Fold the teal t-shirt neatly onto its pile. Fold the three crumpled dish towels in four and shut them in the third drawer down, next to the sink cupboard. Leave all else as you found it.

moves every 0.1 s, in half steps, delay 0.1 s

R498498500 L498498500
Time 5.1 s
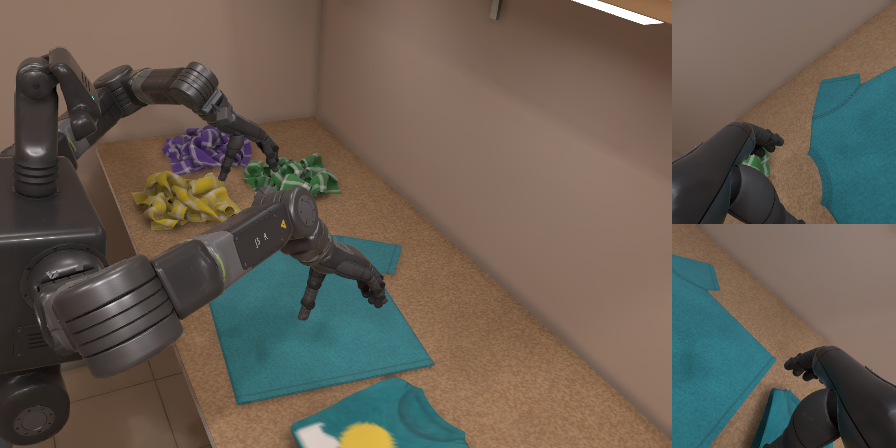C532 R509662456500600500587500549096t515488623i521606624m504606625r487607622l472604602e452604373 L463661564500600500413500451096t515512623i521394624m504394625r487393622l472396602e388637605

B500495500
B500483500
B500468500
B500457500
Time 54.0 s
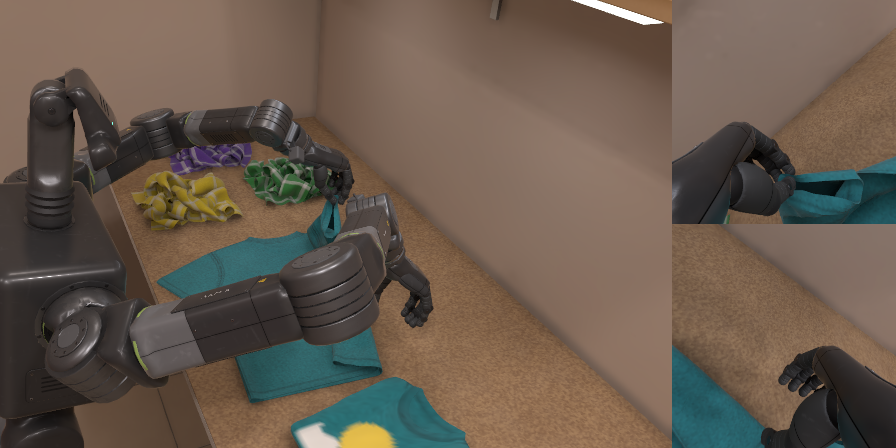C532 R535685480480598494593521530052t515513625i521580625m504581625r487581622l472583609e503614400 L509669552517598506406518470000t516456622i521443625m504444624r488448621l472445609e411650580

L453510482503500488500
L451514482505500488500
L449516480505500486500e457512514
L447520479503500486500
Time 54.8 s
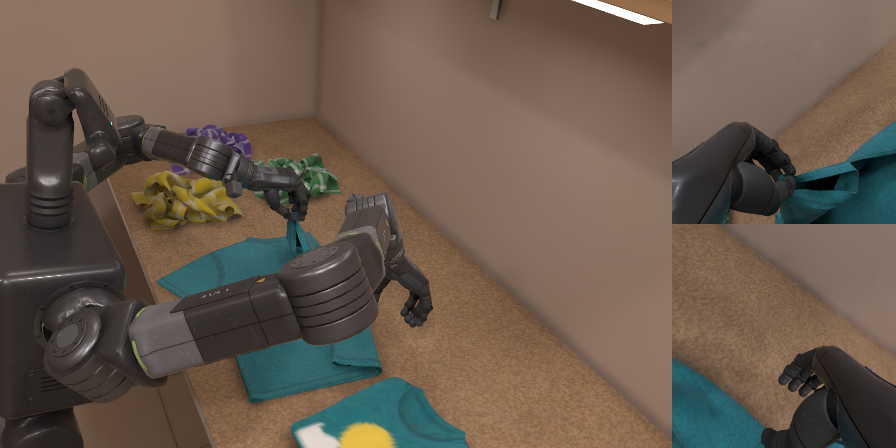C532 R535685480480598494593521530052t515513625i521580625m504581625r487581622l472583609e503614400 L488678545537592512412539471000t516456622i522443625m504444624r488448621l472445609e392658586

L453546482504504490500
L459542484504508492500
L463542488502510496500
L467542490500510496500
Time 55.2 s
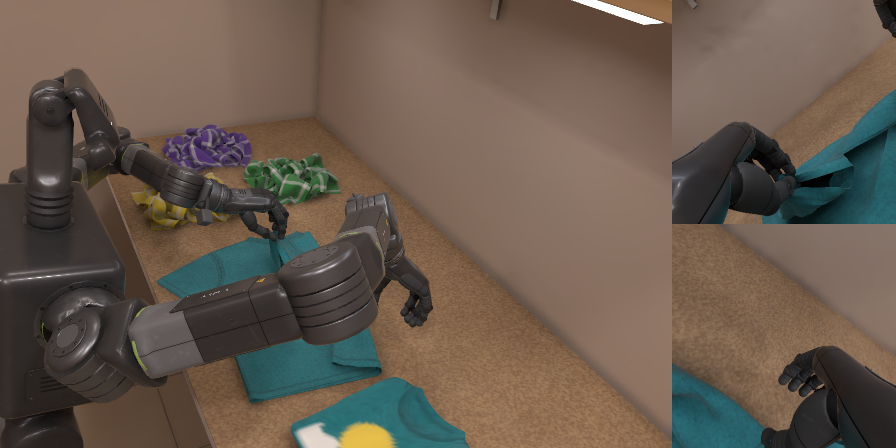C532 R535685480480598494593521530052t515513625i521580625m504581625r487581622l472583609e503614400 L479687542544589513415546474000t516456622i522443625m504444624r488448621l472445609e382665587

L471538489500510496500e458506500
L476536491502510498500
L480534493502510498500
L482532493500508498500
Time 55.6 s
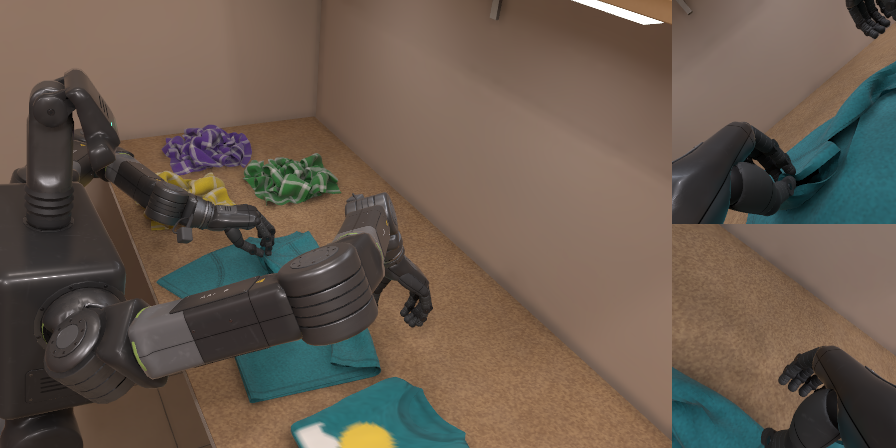C532 R535685480480598494593521530052t515513625i521580625m504581625r487581622l472583609e503615400 L472697539548587510415549482000t516456622i522443625m504444624r488448621l472445609e372667587

L488518495500504498500
L496504498
hold
hold
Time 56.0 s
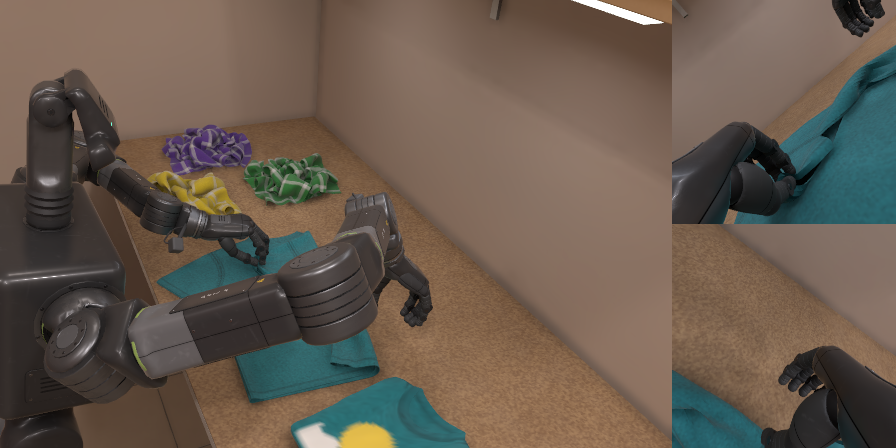C532 R535685480480598494593521530052t515513625i521580625m504581625r487581622l472583609e503615400 L470701539549587509415550485000t516456622i522443625m504444624r488448621l472445609e368668586

hold
R482498495500502496500t500501500m500499500r500499500l500499500 L498498498
R468498492502504490500t500502500i500498500m500498500r500498500l500498500
R459500490503508488500t500505500e495494488
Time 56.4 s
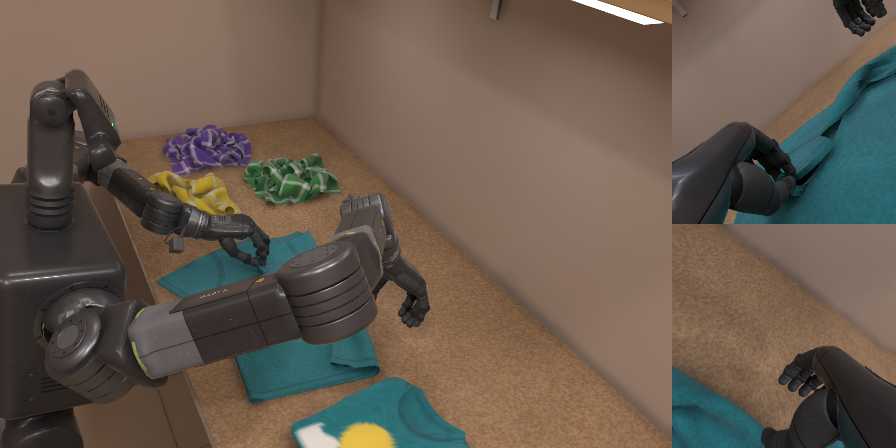C532 R532685480482598494594519529051t515514625i521580625m504580625r487580622l472582609e503614399 L470701539549587509415550485000t516456622i522443625m504444624r488448621l472445609e368669586

R460502492503508488500t500502500m500498500r500498500l500498500e501506488
R459506490503510486500t500503500i500498500e502506496
R457510490503510484500t500507499i500496500m500497500r500497500l500497500e498496502
R455512490503510484500t500501500i500499500m500499500e502502504
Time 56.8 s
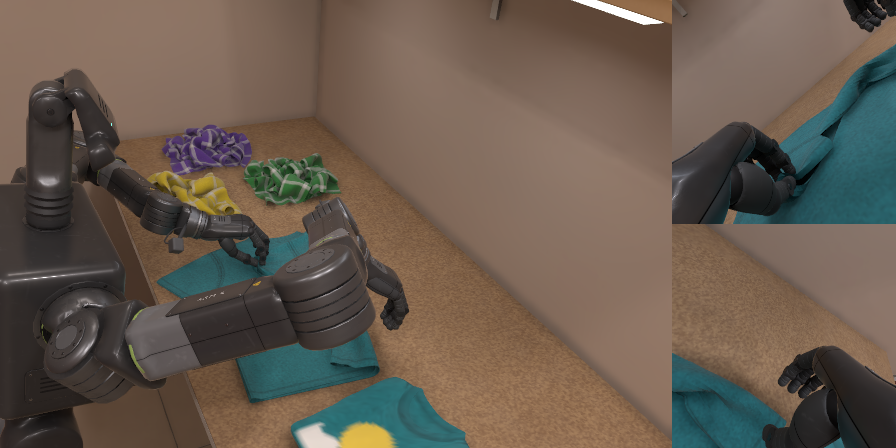C532 R524686478493600498597508523045t515518625i521578625m504578625r488578622l472580609e502614397 L470701539549587509415550485000t516456622i522443625m504444624r488448621l472445609e368669586

R457516490503512482500t500504500i500497500m500498500r500497500l500497500e508512510
R463520490503512482500t500499500m500498500e509512518
R467522490503512482500t500503500r500498500l500498500
R473524489501510486500t500499500i500498500m500498500
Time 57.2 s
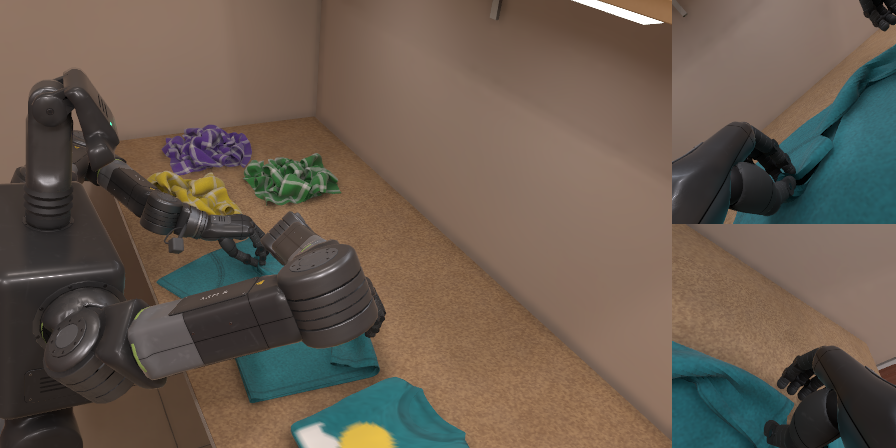C532 R516690476506600501599494514039t515521624i521574625m504575625r488575622l472577609e503615399 L470701539549587509415550485000t516456622i522443625m504444624r488448621l472445609e368668586

R478526491501508488500t500503500e513522523
R484532491t500499500e517538517
R490538493500502498500e518538507
R494540494e515538511
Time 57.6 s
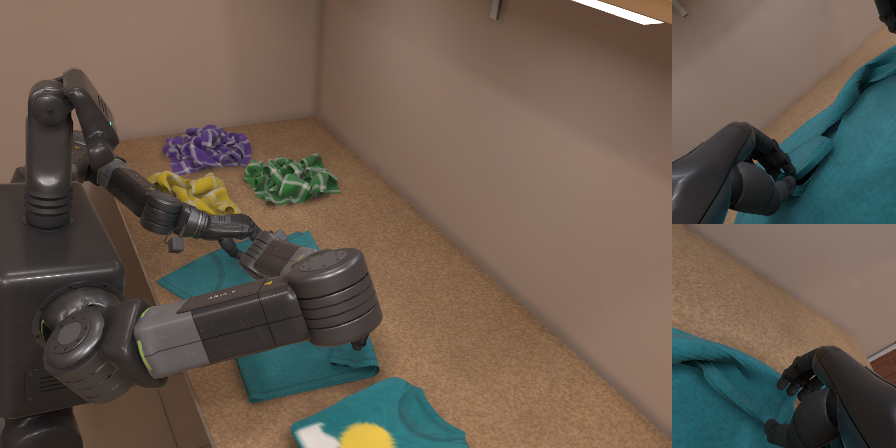C532 R512697475514599501599486509036t515522624i521573625m504574625r488574622l472576609e506619404 L470701539549587509415550485000t516456622i522443625m504444624r488448621l472445609e368668586

R494538496e514540509
R496524496e508522504
Re502508502
hold
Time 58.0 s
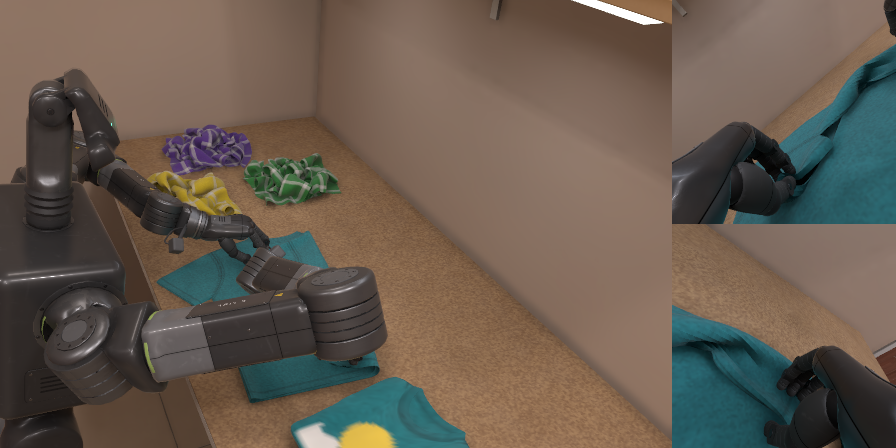C532 R512704474514599501599486509037t515521624i521573625m504574625r488574622l472576609e508626406 L470701539549587509415550485000t516456622i522443625m504444624r488448621l472445609e368669586

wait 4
R500498498
hold
hold
R500498500t500502500i500499500m500499500r500495500l501495500
Rt500507499i500496500m500498500r500494500l500494500
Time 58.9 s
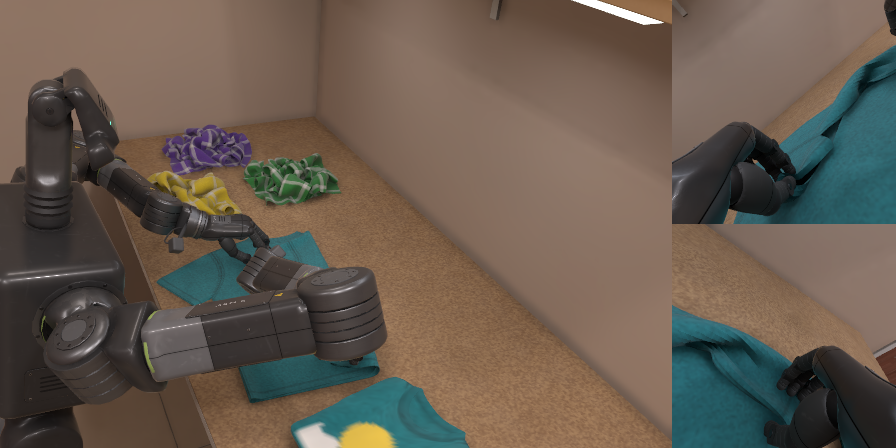C532 R512704474514599501599486509037t515521624i521573625m504574625r488574622l472576609e508626405 L470701539549587509415550485000t516456622i522443625m504444624r488448621l472445609e368668586

R500500498t501513498i500493499m500496499r500495500l500495500
Rt501514497i500492499m500495499r500496500l500497500
R500498498t500508498i500495499r500496500l500497500
Rt499493502i500502501m500501501r500500499l501500500
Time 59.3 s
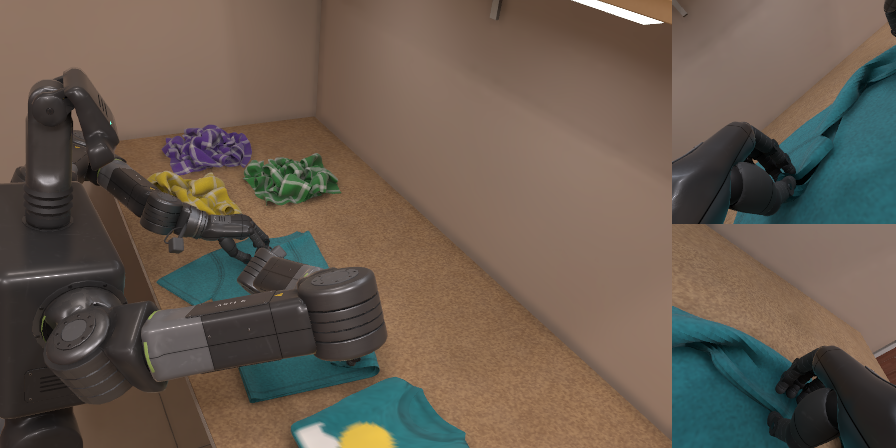C532 R512704474514599501599486509020t516532623i521566625m504570625r488568622l472569609e508626405 L470701539549587509415550485000t516456622i522443625m504444624r488448621l472445609e368668586

Rt499496502i500501501m500501501r500497500l500497500
R500498498t500503500i500498500m500499500
Rt501511497i500493498m500496499r500497500l500496500
R500500498t501511497i500494498m500495499r500497500
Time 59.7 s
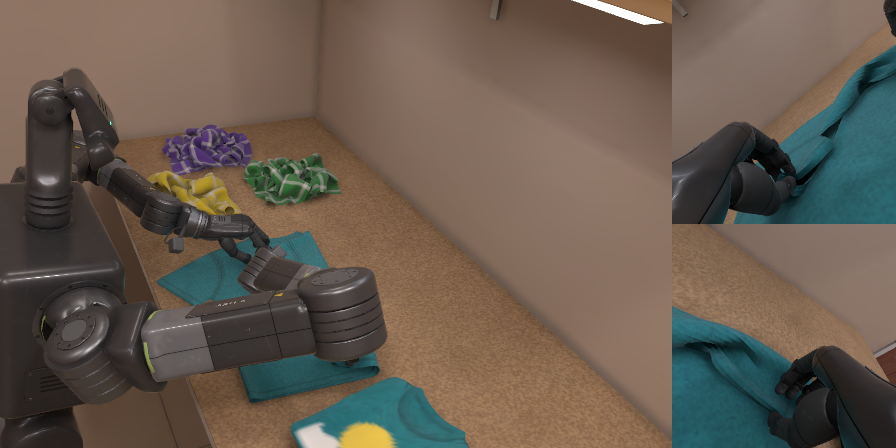C532 R512704474514599501599486509020t515531624i521565625m504569625r488564622l472566609e508626405 L470701539549587509415550485000t516456622i522443625m504444624r488448621l472445609e368668586

Ri500496499l500498500
Rt500504499i500497500r500498500l500498500
R500498500m500498500
Rt500502500i500498500r500498500l500498500
